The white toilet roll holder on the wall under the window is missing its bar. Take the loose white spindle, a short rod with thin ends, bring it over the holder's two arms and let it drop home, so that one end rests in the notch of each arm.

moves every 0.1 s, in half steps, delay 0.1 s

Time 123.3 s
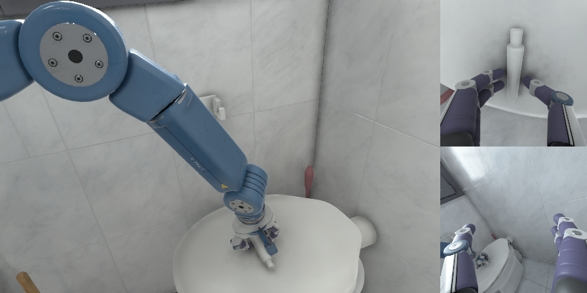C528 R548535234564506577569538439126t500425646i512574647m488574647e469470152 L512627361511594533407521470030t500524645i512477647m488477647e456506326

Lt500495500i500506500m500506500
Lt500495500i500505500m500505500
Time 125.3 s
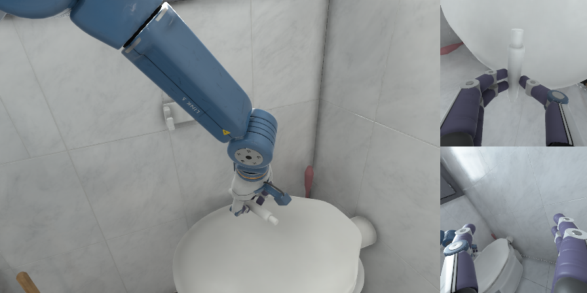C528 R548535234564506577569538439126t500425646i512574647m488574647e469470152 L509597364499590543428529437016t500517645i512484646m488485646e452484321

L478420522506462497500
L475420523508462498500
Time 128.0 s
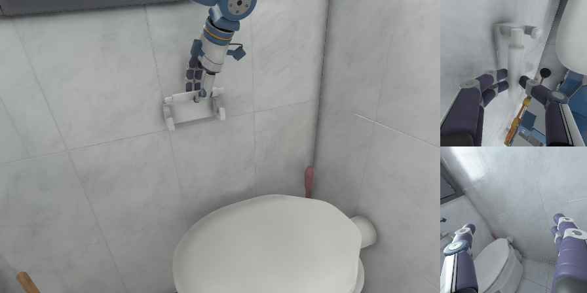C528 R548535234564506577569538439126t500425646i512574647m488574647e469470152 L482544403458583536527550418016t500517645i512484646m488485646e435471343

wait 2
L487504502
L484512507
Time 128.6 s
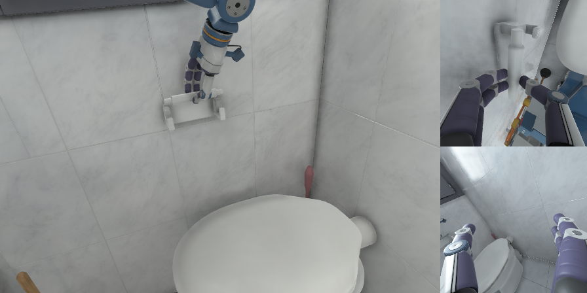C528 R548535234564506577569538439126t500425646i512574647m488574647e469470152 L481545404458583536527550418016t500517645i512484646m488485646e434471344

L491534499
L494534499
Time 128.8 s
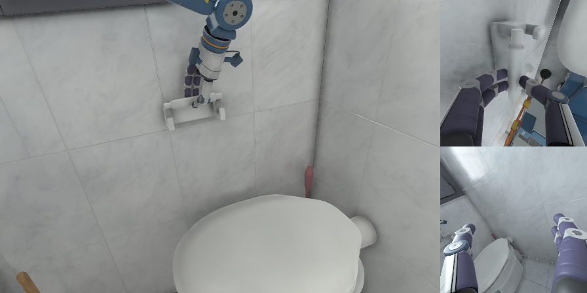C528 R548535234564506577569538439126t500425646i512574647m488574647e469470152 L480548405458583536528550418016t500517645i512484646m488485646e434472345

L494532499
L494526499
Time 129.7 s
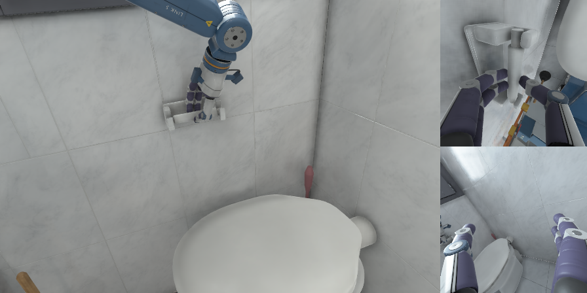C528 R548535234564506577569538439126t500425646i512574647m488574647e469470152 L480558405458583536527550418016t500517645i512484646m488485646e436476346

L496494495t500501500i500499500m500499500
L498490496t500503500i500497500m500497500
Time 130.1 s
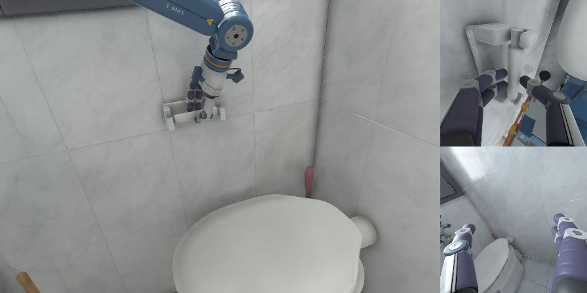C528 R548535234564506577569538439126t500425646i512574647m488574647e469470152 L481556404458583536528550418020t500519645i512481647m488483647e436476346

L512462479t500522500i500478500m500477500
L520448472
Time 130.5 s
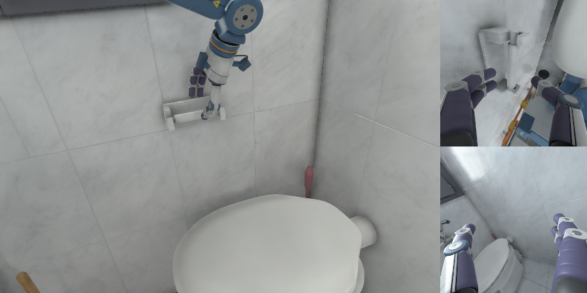C528 R548535234564506577569538439126t500425646i512574647m488574647e469470152 L485548400458583536528550418061t500540646i512461647m488462647e437474342

L529434450
L527444453
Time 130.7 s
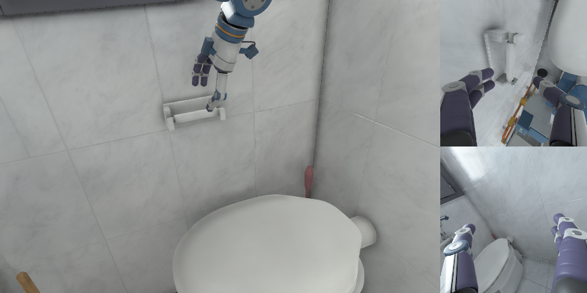C528 R548535234564506577569538439126t500425646i512574647m488574647e469470152 L489541395459583537528550418065t500542645i512459647m488460647e439472339

L517460462
L510472471
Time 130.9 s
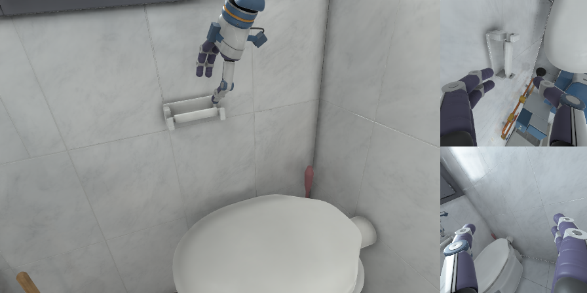C528 R548535234564506577569538439126t500425646i512574647m488574647e469470152 L493535390459583537528550418065t500542645i512459647m488459647e440472335

L501486482
hold
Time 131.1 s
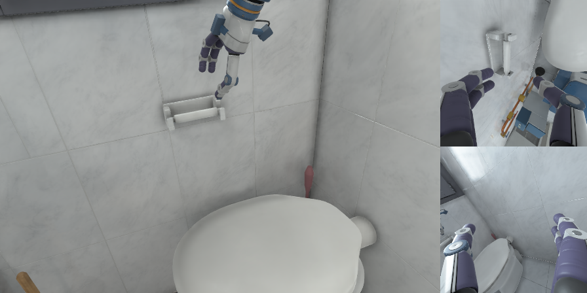C528 R548535234564506577569538439126t500425646i512574647m488574647e469470152 L494533388458583536528550418066t500542645i512459647m488459647e441472333

hold
L491498499
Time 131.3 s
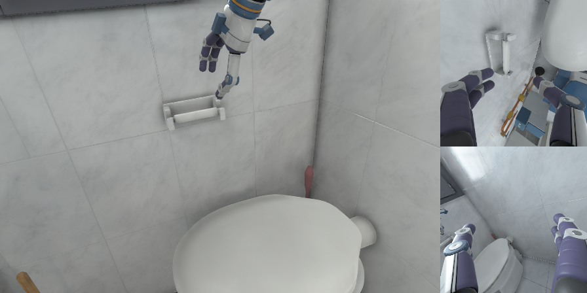C528 R548535234564506577569538439126t500425646i512574647m488574647e469470152 L495533387458583536528550418066t500542645i512459647m488459647e442472333

hold
hold
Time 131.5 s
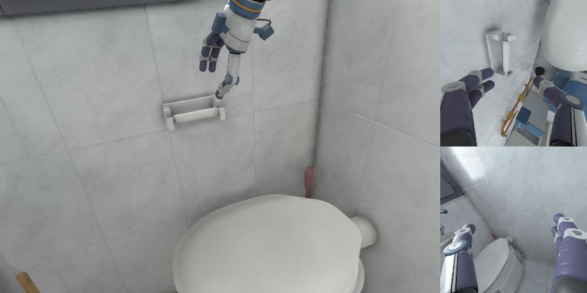C528 R548535234564506577569538439126t500425646i512574647m488574647e469470152 L495533388458583536528550418066t500542645i512459647m488459647e442472333

hold
hold
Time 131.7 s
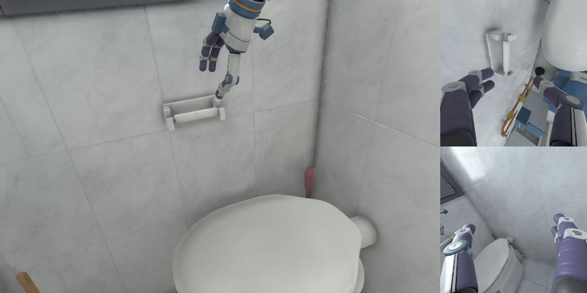C528 R548535234564506577569538439126t500425646i512574647m488574647e469470152 L495533388458583536528550418066t500542645i512459647m488459647e442472333

hold
hold
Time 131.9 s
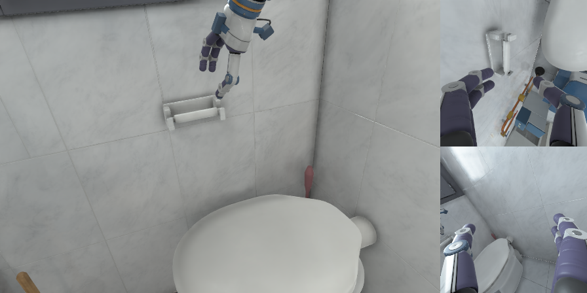C528 R548535234564506577569538439126t500425646i512574647m488574647e469470152 L495533388458583536528550418066t500542645i512459647m488459647e442472333

hold
hold
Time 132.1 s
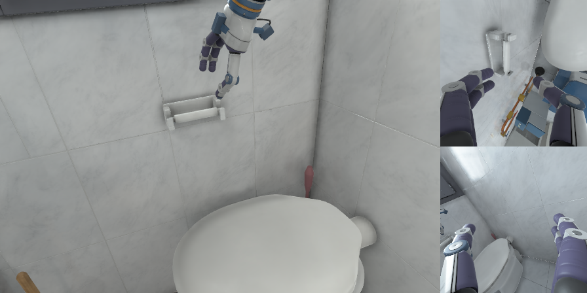C528 R548535234564506577569538439126t500425646i512574647m488574647e469470152 L495533388458583536528550418066t500542645i512459647m488459647e442472333

hold
hold
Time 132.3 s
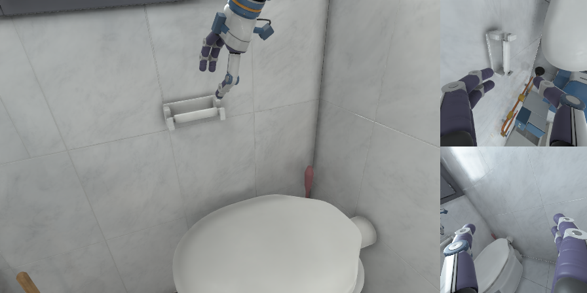C528 R548535234564506577569538439126t500425646i512574647m488574647e469470152 L495533388458583536528550418066t500542645i512459647m488459647e442472333

done
